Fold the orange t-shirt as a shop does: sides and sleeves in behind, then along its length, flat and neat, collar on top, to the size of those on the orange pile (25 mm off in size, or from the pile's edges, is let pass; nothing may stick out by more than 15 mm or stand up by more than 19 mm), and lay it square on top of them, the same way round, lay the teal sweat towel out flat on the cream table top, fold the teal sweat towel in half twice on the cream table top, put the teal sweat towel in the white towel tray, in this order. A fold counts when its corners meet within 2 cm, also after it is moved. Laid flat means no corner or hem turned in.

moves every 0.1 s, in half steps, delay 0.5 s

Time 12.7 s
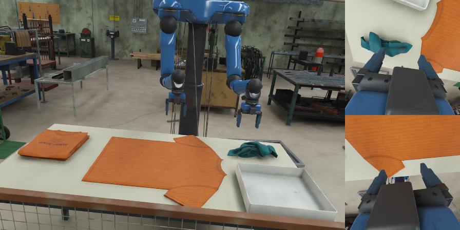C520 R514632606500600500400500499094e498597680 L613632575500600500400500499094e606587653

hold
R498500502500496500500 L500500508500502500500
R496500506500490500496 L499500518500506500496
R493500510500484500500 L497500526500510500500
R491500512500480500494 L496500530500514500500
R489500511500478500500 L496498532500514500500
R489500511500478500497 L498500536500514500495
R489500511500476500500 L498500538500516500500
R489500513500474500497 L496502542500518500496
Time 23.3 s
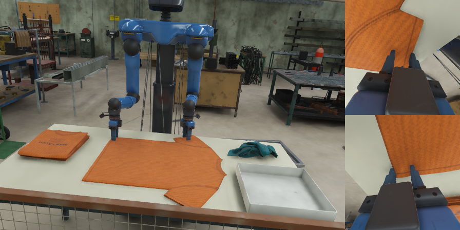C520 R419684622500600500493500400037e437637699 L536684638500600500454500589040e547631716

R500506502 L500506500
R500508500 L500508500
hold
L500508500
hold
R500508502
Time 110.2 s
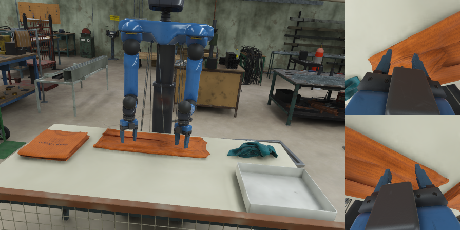C520 R449671587499600493412496453066e438634667 L524670581500600492420504560057e538634661

R530508487506528498500 L478508495506472502500
R528510487506526498500 L480512495506472500500
R522514489504524500500 L482514495504476500500
R518516491504522500504 L486516496504478500504
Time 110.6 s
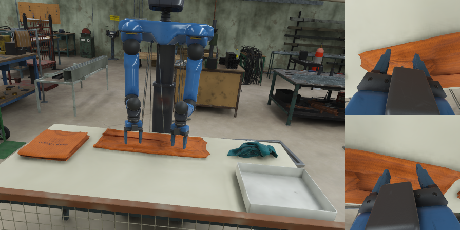C520 R455671584499600493404498473073e440633664 L520671579500600494409502541063e537634659

R512518496504520498500 L492518500504482502500
R506522500502516498500 L496522502502486502500
R502532504 L498530504500492500500
R500538508 L500536508
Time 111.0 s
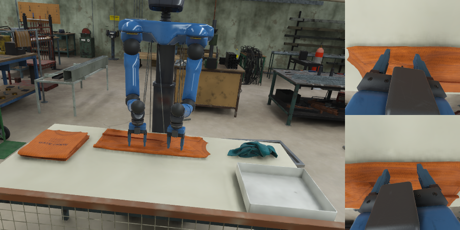C520 R461674581499600498400499496076e443631658 L514674578500600498402501519066e535632654

R500524512 L500524514500500500500
R500508514500500500500 L501508518
R501502518 L503500520
R503500520 L503498524
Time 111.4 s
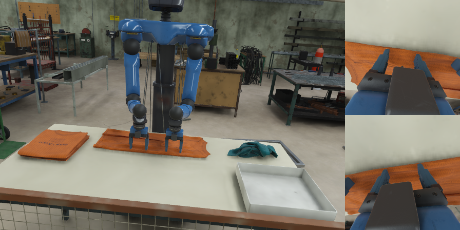C520 R463680580500600500400500508080e443630657 L513679578500600500400500508070e534632654

R503500522 L501500528
R501500524 L501500530
R501500526 L503500532
R503500528 L503498532
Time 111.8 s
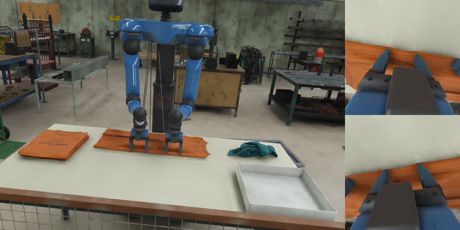C520 R463683583500600500400500508080e443631660 L513682581500600500400500508070e535633658

R503500528 L503500536
R501500530 L505500536
R501500530 L505500536
R503500530 L505500536
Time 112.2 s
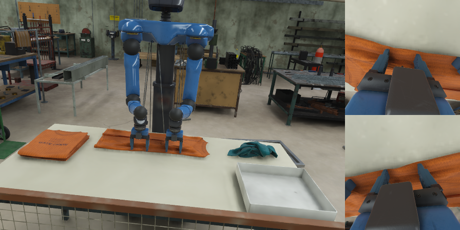C520 R463683588500600500400500508080e442633664 L514682587500600500400500508070e536634662

R503500528 L505498536
R501500528 L505498534
R501500526 L505500532
R503500526 L503500530
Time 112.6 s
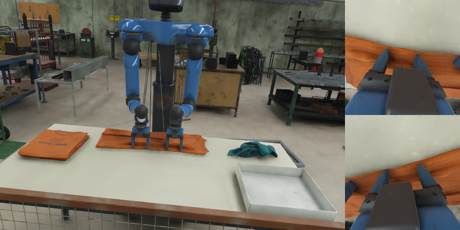C520 R464683595500600500400500507080e441635671 L515682595500600500400500508070e538636671

R503500522 L503500528
R501502520 L505500526
R501500518 L505500522
R500498516 L503498518
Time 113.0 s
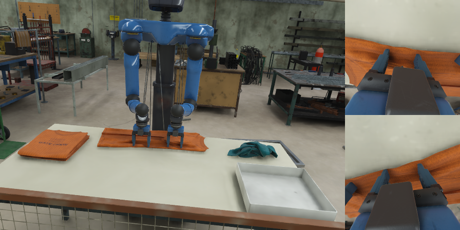C520 R465683601500600500400500507080e440636676 L516682603500600500400500508070e541637678

R500488514 L502490514
R500476512500500500496 L502480512
R496468510496500500500 L504470510498500500500
R490462510492500500492 L506466508494500500500
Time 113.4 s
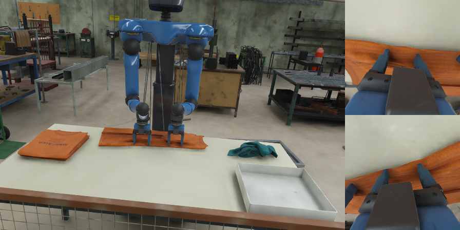C520 R465683605500600500400500508080e439636679 L517682608500600500400500508070e542637682

R480462511490500500500 L512466506490500500500
R470466509490500502500 L518466503488500500500
R466472505492500502500 L520470501490500500500
R468480503494500500500 L518476499494500500500
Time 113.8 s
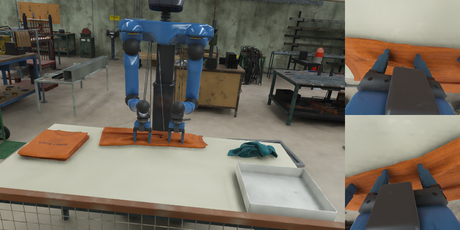C520 R465678608500600499400500507076e438637682 L517678611500600499400500508070e543637685

R480490501496500500500 L510488498496500500500
R494498500498500500497
R500500500500500500497
R502500500500500500497
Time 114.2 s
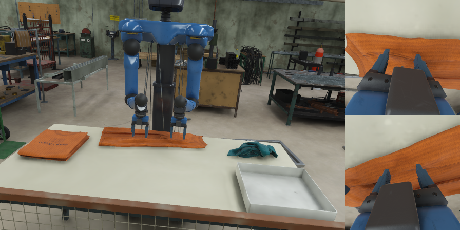C520 R459671610499600491400500507072e436637687 L521671612500600491400500508070e544637690

L500498500
hold
hold
L500500500
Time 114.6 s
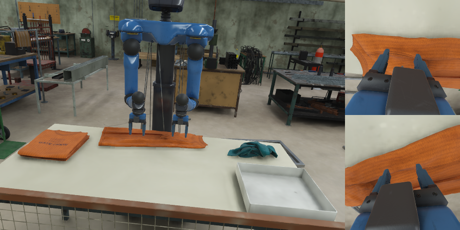C520 R456669610499599489400500507072e435637689 L522669612499599489400500508070e545637690

hold
R500498500
R492498496 L508500498502498500500
R480500489502498500500 L522500495
R469502481504496500500 L532502493502496500500
R463504479504494500500 L540504491504494500500
R461504477504494500500 L544506489504494500500
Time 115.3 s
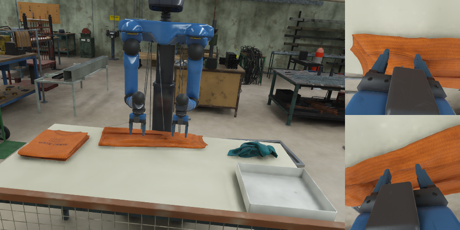C520 R457669610499599489400500507069e435637689 L522669612499599490400500508070e545637690

R459506475506494502500 L544508489506494500500
R461510477506494502500 L542510489506492500500
R465512479504492500500 L540512491506492500500
R469514483504492500500 L532514493506492500500
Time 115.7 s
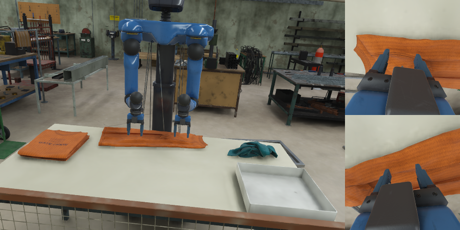C520 R452670607500600491400500505069e436637686 L527669611499600491400500505070e544637689

R476516489506492502500 L524516495504492498500
R484518492506494502500 L516518498504494498500
R492518496504496500500 L508522498504496500500
R498522498502496500500 L504524500502496500500
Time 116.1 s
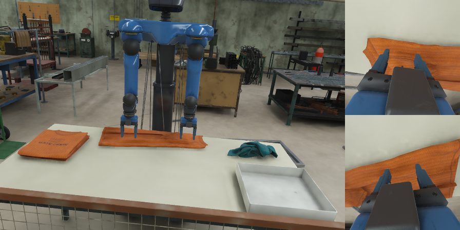C520 R443672602500600495400500500069e436636680 L537672608499600496400499500070e542637686

R500528500 L502528502
R500528502 L500528500
R500528502 L500526500
R500520498 L500520496
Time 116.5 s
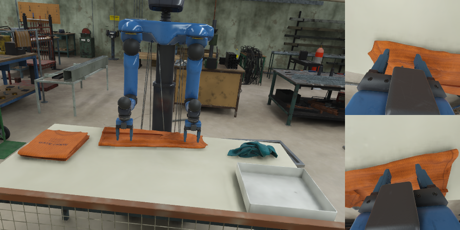C520 R438675600500600500400500495069e435636677 L542675607500600499400500495070e542637685

R500508494500502500500 L500508490500502500500
R502502492 L500502484
R502502488500504500500 L501502480500504500500
R502502486 L501500474500504500500
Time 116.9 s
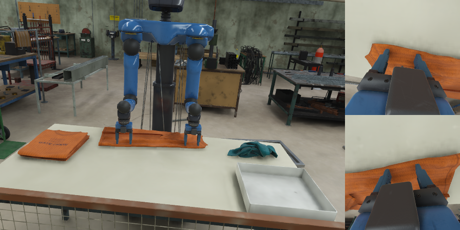C520 R438681599500600500400500493069e435636678 L542681607500600500400500493070e542637686

R502502486500504500500 L503502472500504500500
R502502486500504500500 L503502470500504500500
R504502484500504500500 L501500468500504500500
R503502482500504500500 L501502468500504500500
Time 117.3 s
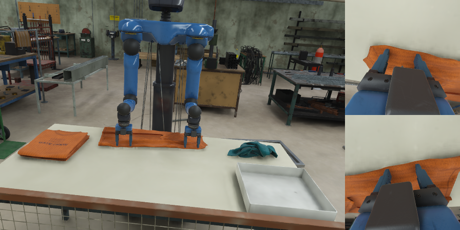C520 R438683598500600500400500495069e435636677 L542683605500600500400500495070e542637683

R501502482500504500500 L503502466500504500500
R501502482500506500500 L503500464500504500500
R503502482 L503502466500504500500
R503502482498504500500 L503502466498504500500
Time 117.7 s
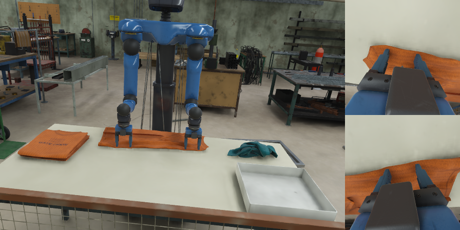C520 R439683596500600500400500498069e436635674 L542683599500600500400500498070e542637677

R504502484500504500500 L503502468498504500500
R502500484500504500500 L501502470500504500500
R502502484500504500500 L501500470500504500500
R502502486500504500500 L503502472500504500500
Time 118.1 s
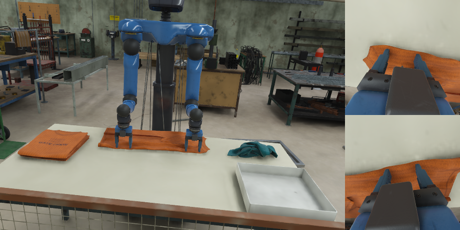C520 R439683592500600501400500501069e436635671 L543683593500600501400500501070e542636671

R504500486500504500500 L503502474500504500500
R502502488500504500500 L501502478
R502502490 L501502480498502500500
R502502492 L502502486
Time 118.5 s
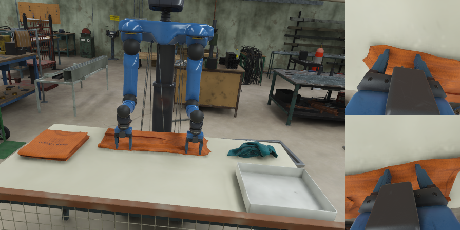C520 R439683588500600500400500504069e436634667 L543683585500600500400500504070e543635663

L500502494500502500500
L500502498
hold
hold
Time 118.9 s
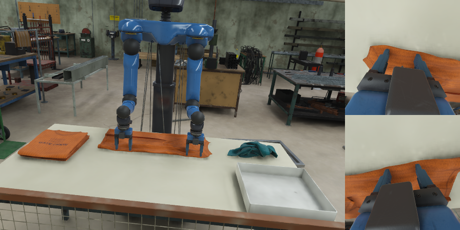C520 R440683586500600500400500507069e436633665 L544683580500600501400500506070e543634659

R500484500 L500484500
R500470500498498500497 L500468500500502500497
R500470498498488500500 L498468498498512498500
R500476500498480502496 L496474500498520498495
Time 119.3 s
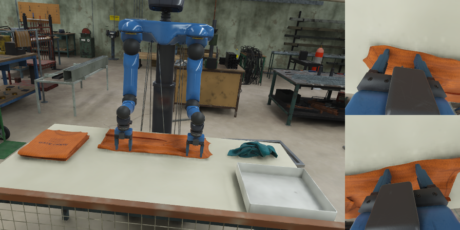C520 R440683585500600500400500507069e436633664 L544683578500600500400500508070e543633658

R502478502498474502500 L492478504496526500500
R504480502496470502500 L488480504496530500497
R504482504496470502497 L480482505496532498500
R504482504498468502494 L474482505496532498497
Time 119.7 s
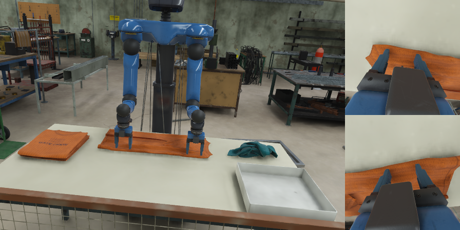C520 R440679585500600499400500503069e436633664 L544678578500600500401500512067e543633657

R506484504498466502500 L468484509498532498500
R510484506496466502497 L460484511498534498497
R510488508496468502500 L454488511496534498500
R512490508496468502500 L452490513496532498500
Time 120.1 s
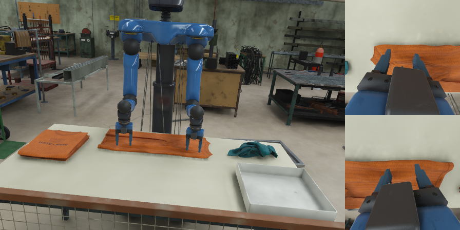C520 R441674585499600497402498482062e436633665 L541674579501600497406502533062e542634659

R512492508496468500500 L448492514496532500500
R512494508498470500496 L446494514496530500496
R512496508498474502500 L446496514498526500500
R512498508498476502500 L448498514498524500500
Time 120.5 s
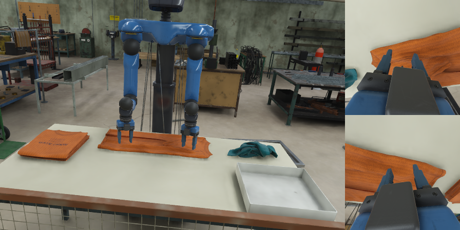C520 R443671586498600494410496457056e437634667 L532671581501600494417504556056e540634661

R512500508498480502500 L454498513498522500500
R510498508498484500500 L462500511498518500500
R506498504498490500500 L478500507
R502500502500496500497 L492500502500502500497
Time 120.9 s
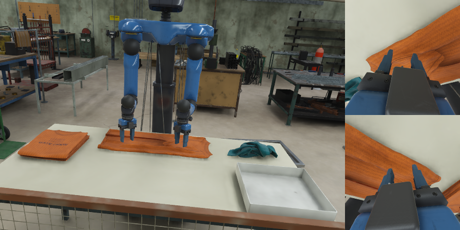C520 R445669588499600491422494438052e437634669 L521669584500600491432507573052e538635663

R500500500500500500497 L500498500500500500497
R500500500500500500497
R500500500500500500497 L500500500500500500497
L500500500
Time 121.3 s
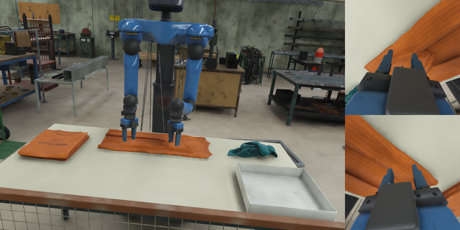C520 R447669589499599490430492429052e438635671 L513669586499599490442508581052e536635665

hold
hold
R504500500500498500500 L498500500500504500500
R510500498500494500500 L498500500500506500503
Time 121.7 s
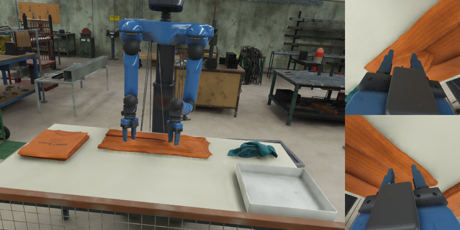C520 R447669589499599490430492429049e438635671 L513669586499599490442508581049e536635665

R514500498502492500500 L498500502502508500500
R514500500502490500500 L496500502502510500500
R514500500502490500500 L496500500502510498500
R514500498502488500500 L496500500502510498503
R516500498502488502500 L496500502502512500500
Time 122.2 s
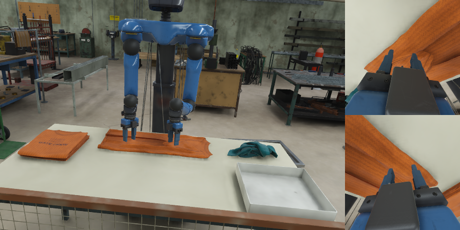C520 R448669589499599490432492427049e438635671 L512669586499599490444508582049e536635665

R518500497500488502500 L496500502502514500500
R518500497502486500500 L498500502502514500500
R516500498502486500500 L496502502502514500500
R516502500502484500500 L496502500502514498503
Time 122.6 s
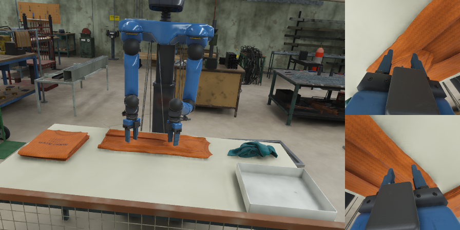C520 R452670589500600491438493422049e439634669 L512669586499600492450507586053e536635664

R516504500502484500497 L496502500502516498500
R516502498502484500500 L496502502502516500500
R516502498502484500500 L496504502502516500500
R514504500502484502500 L498504502502516498500
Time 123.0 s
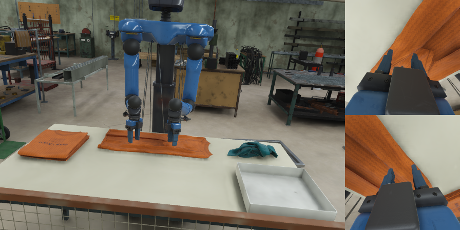C520 R455670588500600493445494417049e439634668 L511669587498600493459506591053e536635663

R514504500502484502500 L498504502502518498503
R512504498502482500500 L498504500502518500500
R510504498504482500500 L496504500502516500500
R508506500504484500500 L498506500502516500500
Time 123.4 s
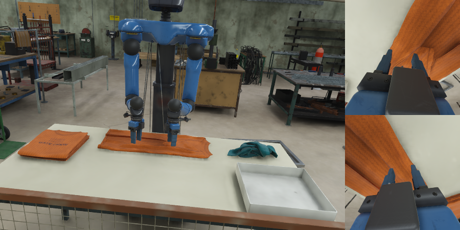C520 R459670588501600494457495410046e441633666 L510670587499600495471504596056e535634662

R508506500502484500500 L498506502502516498500
R508506500502484500500 L498506502502516498500
R506506500502484500500 L498506500502516500503
R504506502502484502500 L500506500502516500500
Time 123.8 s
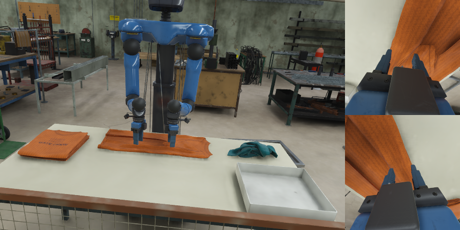C520 R461672588501600496468496405046e441633665 L510671587499600497483503598059e535634662

R504508502502486502500 L500508502502514498500
R502508500502488500500 L500508502502512498500
R500508500502490500500 L500508500502510500500
R500514500500494500500 L500514500502506500500
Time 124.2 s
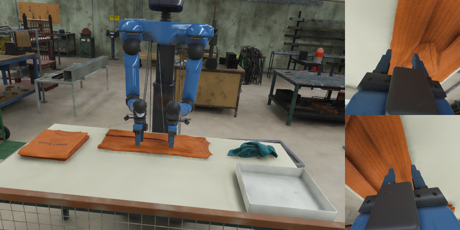C520 R463673587501600499482499402046e442632663 L509673587499600498497502600059e535634661

R500520500 L500522502502502500500
R500526502 L500526502502500500500
R500530502 L500528500502500500500
R500528500 L500528500502500500500
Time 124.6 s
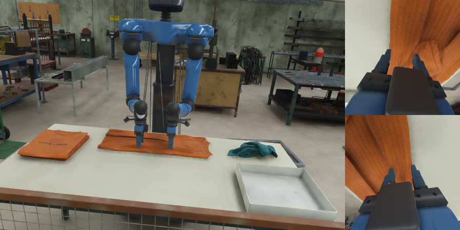C520 R464675588500600500491500400046e443632663 L509675587500600500507500600062e535634661

R500522500500500500497 L500524500502500500500
R500514500 L500514500
hold
R500504500500500500508
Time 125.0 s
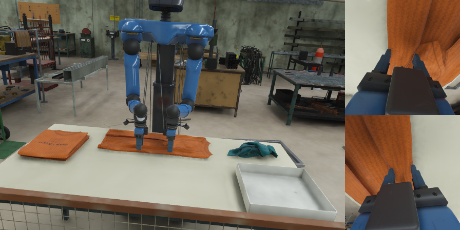C520 R464681588500600500492500400046e442633664 L509680588500600502508498600062e535634661

hold
hold
hold
hold
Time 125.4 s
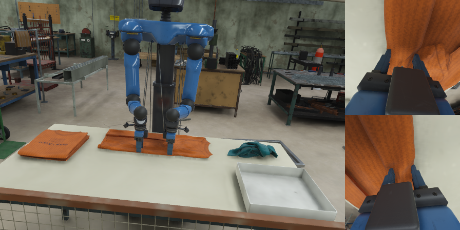C520 R464683588500600500492500400046e442633664 L509683588500600502508498600062e535634661

hold
hold
R500504500500500500508 L500502500502500500506
hold
L500504500500500500500
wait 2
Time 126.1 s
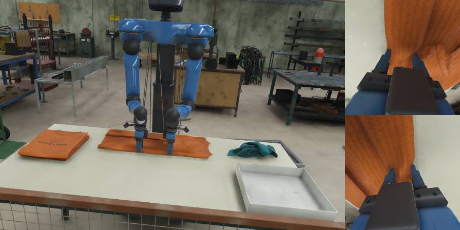C520 R464683588500600500492500400044e442633664 L509683587500600502508498600062e535634661

hold
R500504502500500500508 L502502502502500500507
R500504506 L502502506
R500504510498500500516 L500502506500500500506
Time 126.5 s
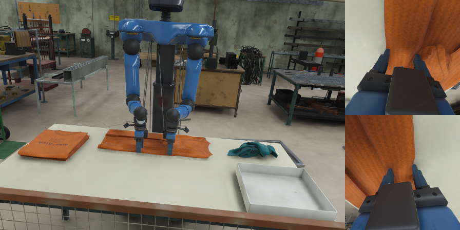C520 R464683588500600501492501400052e442633664 L509683587500600502508498600067e535634661

R500504512 L500502508
R500504512500500500524 L500502508500500500506
R500504510 L500502508
R500504510 L500502508
